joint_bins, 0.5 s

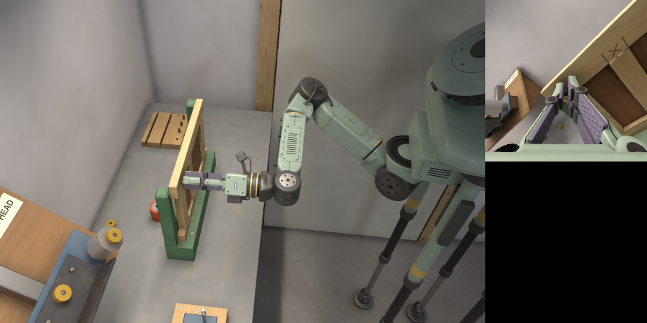R joints 30 111 -83 124 -158 87 141, 783 251 281, 99 12 -1, 8 -70 -71, 6. Torso joints 614. Base. Camera 507 911 1059, 15 -69 -71, -97 -22 1

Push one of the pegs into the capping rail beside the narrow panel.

128 127 128 127 127 127 127 0 128 128 128 128
